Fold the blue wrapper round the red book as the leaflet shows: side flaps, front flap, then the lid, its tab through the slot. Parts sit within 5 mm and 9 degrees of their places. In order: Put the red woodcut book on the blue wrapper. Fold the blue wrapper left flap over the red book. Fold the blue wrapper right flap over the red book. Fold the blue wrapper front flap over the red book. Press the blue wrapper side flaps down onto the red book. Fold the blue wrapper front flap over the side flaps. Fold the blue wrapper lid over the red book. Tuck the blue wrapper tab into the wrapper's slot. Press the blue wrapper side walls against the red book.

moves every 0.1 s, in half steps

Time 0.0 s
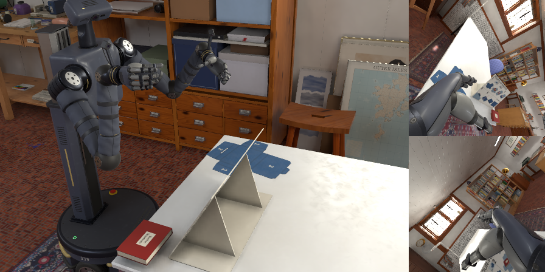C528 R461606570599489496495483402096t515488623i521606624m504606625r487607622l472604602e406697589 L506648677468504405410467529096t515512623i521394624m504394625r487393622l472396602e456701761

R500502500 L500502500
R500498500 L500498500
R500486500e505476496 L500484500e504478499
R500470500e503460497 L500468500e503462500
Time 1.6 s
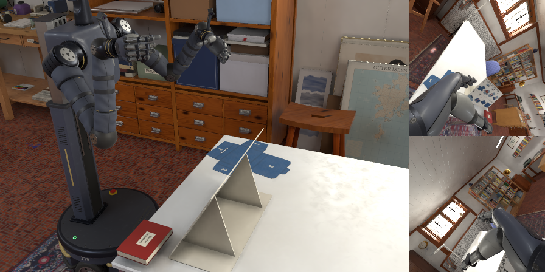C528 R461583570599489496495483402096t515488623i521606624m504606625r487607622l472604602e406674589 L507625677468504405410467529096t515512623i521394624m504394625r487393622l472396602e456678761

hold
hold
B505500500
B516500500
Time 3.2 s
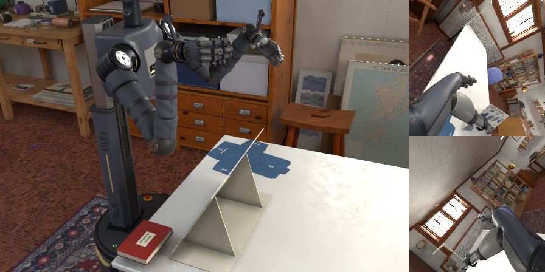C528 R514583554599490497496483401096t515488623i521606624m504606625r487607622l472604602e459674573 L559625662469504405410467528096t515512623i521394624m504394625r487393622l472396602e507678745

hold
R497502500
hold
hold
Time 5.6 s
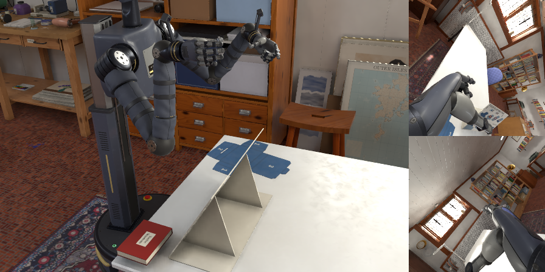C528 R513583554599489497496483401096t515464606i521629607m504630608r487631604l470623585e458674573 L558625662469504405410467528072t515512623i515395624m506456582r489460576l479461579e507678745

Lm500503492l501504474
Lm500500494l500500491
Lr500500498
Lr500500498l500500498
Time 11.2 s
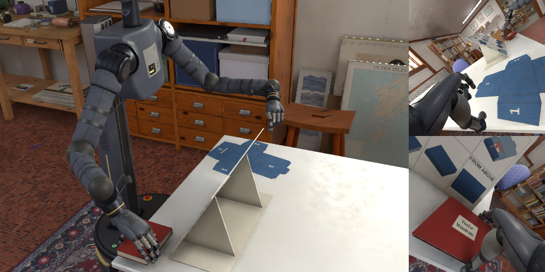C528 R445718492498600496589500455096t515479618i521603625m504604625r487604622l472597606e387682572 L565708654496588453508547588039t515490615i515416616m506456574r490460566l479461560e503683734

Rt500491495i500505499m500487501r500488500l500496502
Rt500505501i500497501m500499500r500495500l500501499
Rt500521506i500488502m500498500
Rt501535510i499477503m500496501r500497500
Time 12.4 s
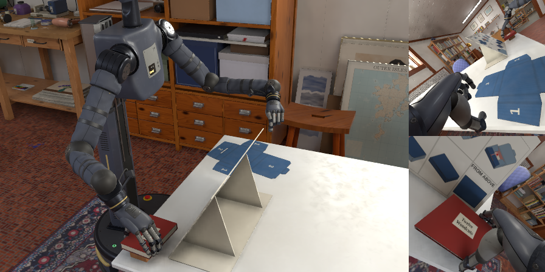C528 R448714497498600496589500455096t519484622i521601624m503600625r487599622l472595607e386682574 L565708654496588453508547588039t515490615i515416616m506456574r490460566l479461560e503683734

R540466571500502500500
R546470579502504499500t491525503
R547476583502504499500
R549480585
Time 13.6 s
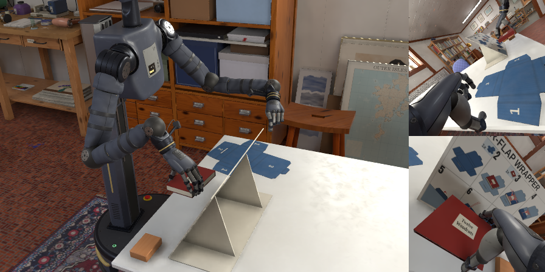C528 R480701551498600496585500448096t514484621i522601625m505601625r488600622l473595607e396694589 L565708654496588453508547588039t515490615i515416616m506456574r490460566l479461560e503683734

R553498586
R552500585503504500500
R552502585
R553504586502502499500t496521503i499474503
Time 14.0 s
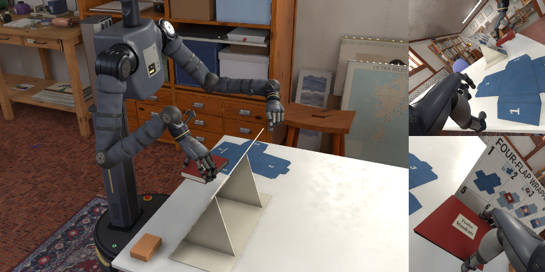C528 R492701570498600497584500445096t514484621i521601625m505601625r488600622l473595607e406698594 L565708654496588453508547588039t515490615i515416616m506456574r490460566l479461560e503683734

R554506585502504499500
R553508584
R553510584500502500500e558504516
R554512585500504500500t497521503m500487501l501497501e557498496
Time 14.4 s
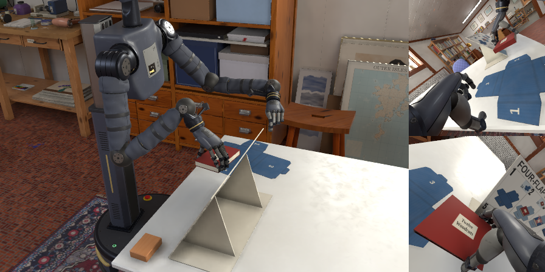C528 R502702587498600497582500443096t514484621i521601625m505600625r488600622l473595607e418701601 L565708654496588453508547588039t515490615i515416616m506456574r490460566l479461560e503683734

R553516584e559494495
R552520582503502500500e560490490 L499504498
R553522581503504500500e565488489 L497516497
R554526578502504499500e561492513 L493532495
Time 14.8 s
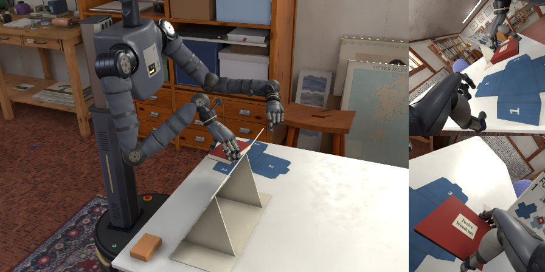C528 R514706605497600497581500441096t516484621i521601625m504600626r488599622l473594607e431699599 L565709654496588453508547588039t515490615i515416616m506456574r490460566l479461560e503684734

R551532575e549498539 L492544494502498499500
R546534569502502499500e540498547 L492550494
R538534557e531498539 L492548494
R529534543e520498530 L493538495
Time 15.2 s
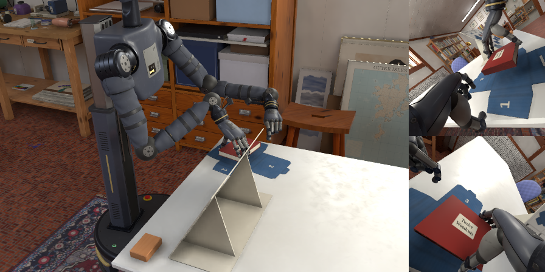C528 R526714622497600497579500439096t516484621i521601625m504600626r488599622l473594607e440699607 L563719652496588453508547588039t515490615i515416616m506456574r490460566l479461560e501686732

R517522523 L496522498
hold
R498500501
hold
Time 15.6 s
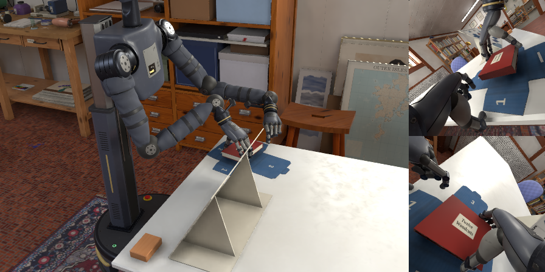C528 R528717625497600497579500439096t516484621i521601625m504600626r488599622l473594607e441699609 L563722652497588454508547588039t515490615i515416616m506456574r490460566l479461560e500686731

hold
hold
Rt497522503l500499501
R500502500
hold
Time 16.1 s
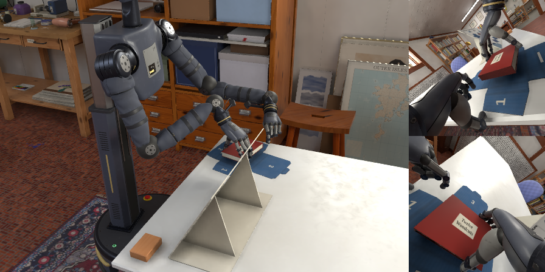C528 R528717625498600497580500439096t516484621i521601625m504600626r488599622l473593608e441699609 L563722652497589454508547588039t515490615i515416616m506456574r490460566l479461560e500686731

hold
hold
R504514505 L500510500
R506524510 L499516498
R504518507
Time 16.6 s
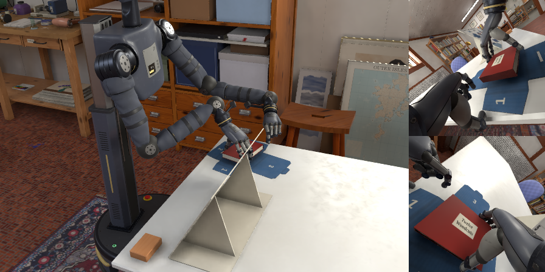C528 R529720626497600497580500439096t517484621i521601625m504600626r488599622l473593608e441699610 L563722652497589454508547588038t515489614i515416616m506456574r490460566l479461560e500686731

L500514497
R502502499
R502502499 Lt499503501
L497512497498500501500
Rt495522503i500473503r500492501l501500500 Lt499504501
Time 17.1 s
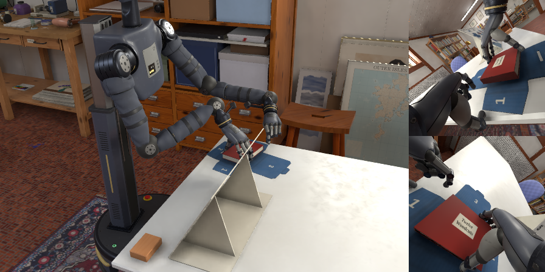C528 R529720626498600497580500439096t517484621i521601625m504600626r488599622l473593608e440699610 L563722652497589454507546588038t515489614i515416616m506456574r490460566l479461560e500686731

R502502499
R503502497
hold
Lt500504502
hold
Lt500505502
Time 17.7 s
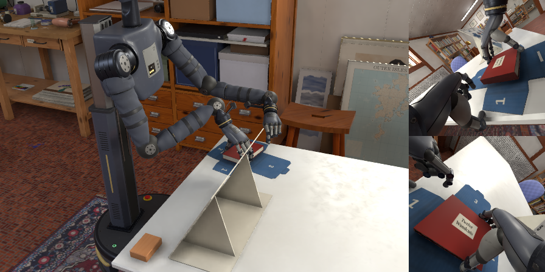C528 R529720626498600497580500439096t517484621i522601625m505600626r488599622l473594607e440699610 L563722652497589454507546588038t515489615i515416616m506456574r490460566l479461560e500686731

R498498501 L499506498t499505502
R493492501500496500500 L498492501
R490490501500494500500 L498488507
L496492517t500501500
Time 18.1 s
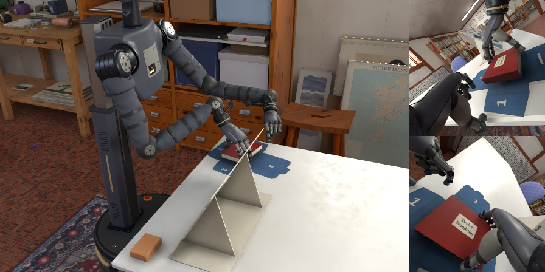C528 R528719626498600497581500441096t516484621i522601625m505600626r488599622l473594607e440699609 L562720653497589454507546588043t514494617i515416616m506456574r490460566l479461560e500686732

R498498501 L496504517t501498499
L498516510t501497499
L500516500
Lt500499499
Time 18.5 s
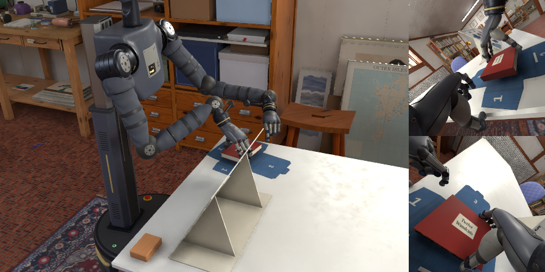C528 R528719626498600497581500441096t516484621i522601625m505600626r488599622l473594607e440699609 L562722655497589454507547588039t515490615i515416616m506456574r490460566l479461560e499687734

hold
hold
hold
R502510499
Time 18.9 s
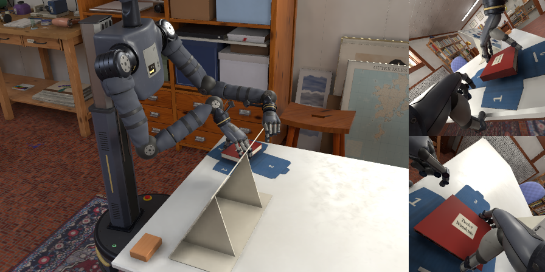C528 R528719626498600497581500441096t516484621i522601625m505600626r488599622l473594607e440699609 L562722655497589454507546588039t515490614i515416616m506456574r490460566l479461560e499687733

R504520499
R503522497 L500504500
R502518499 L499504498
R500518500e501498489 L497504490
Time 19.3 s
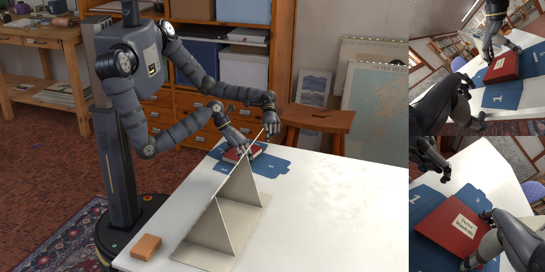C528 R528723626498600497581500441096t516484621i522601625m505600626r488599622l473594607e439699610 L562722655497589454507546588039t515490614i515416616m506456574r490460566l479461560e499687733

R498518501e503496482 L493504480
L493504480
R497516500 L495504485
L498504491
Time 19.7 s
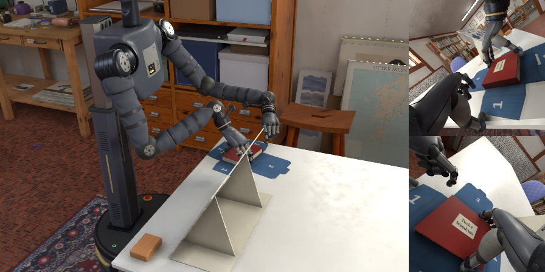C528 R529723626497600498581501441096t516484621i522601625m504600626r488599622l473594607e440698607 L560722651497589454507546588040t514491615i515416616m506456574r490460566l479461560e499687732

Lt501500501
hold
hold
hold
L499500496t502498500
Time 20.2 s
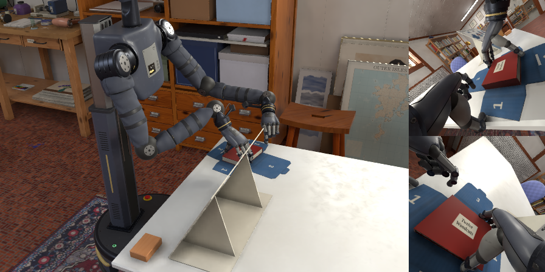C528 R529723626497600498581501441096t516484621i522601625m504600626r488599622l473594607e440699607 L560722651497589454508546588040t514491615i515416616m506456574r490460566l479461560e499687732

Ri498474503m500488500r501491501l501498501 L499492496
L499486496
L498484494
L498486491t503497499
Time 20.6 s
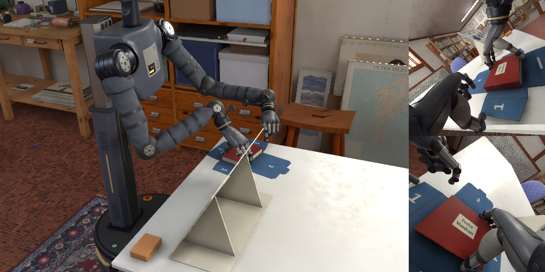C528 R529723626497600498581501441096t515484621i521601625m504600626r488599622l473594607e440699607 L560719651497589454508546588041t514492616i515416616m506456574r490460566l479461560e499687732

L495486488
L492484488
L491486487t503497499
L489488484
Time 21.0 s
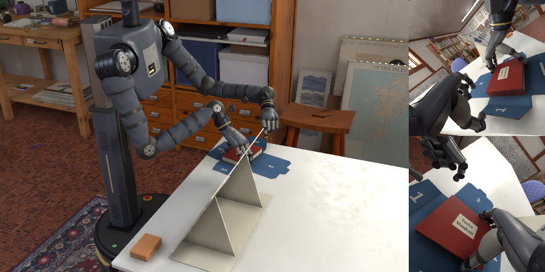C528 R529723626497600498581501441096t516484621i521601625m504600626r488599622l473594607e440699607 L559715650497589454508546588039t515490615i515416616m506456574r490460566l479461560e499687733

L491492487
L503502500
L513512521
L501524538t502501500
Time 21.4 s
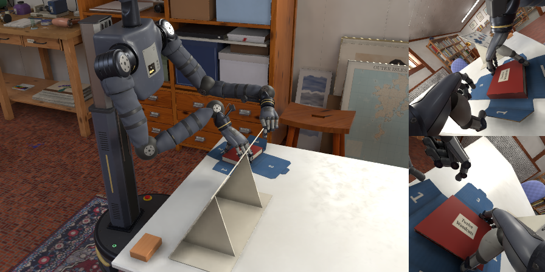C528 R529723626497600498581501441096t516484621i521601625m504600626r488599622l473594607e440699607 L559714650497589454508546588037t517488614i515416616m506456574r490460566l479461560e499687733

L478532548t499501500
R497516500 L461532544t498502501
Ri500474503l500499501 L456528532
L467518510t499501500
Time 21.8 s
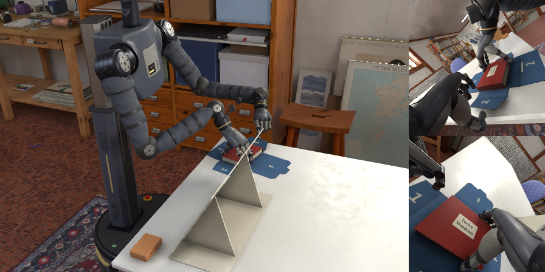C528 R529723626497600498581501441096t516484621i521601625m504600626r488599622l473594607e440699607 L552720659497588453507547588039t515490615i515416616m506456574r490460566l479461560e491691741

L482508492
L490496482
L490490482
L490486482501496504500
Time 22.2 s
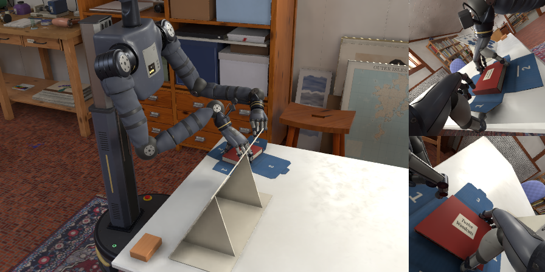C528 R529723626497600498581501441096t516484621i521601625m504600626r488599622l473593608e440699607 L548719657497588453507547588040t515491615i515416616m506456574r490460566l479461560e489692741

L489484481501492507500
L488478476499492508500
L488476474501492510500t500499500
L485480470501492510500
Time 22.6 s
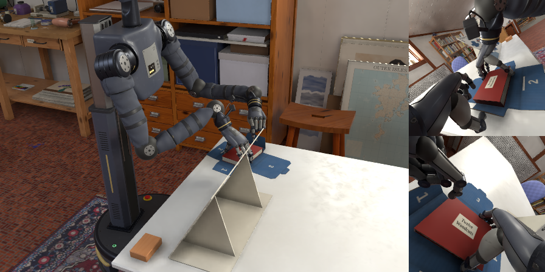C528 R529723626497600498581501441096t516484621i521601625m504600626r488599622l473593608e440699607 L545714652494588454499546589040t515491615i515416616m506456574r490460566l479461560e488693741

L482484470499492508500
L481490469499490508500
L481496469499490508500
L482502470499492508500
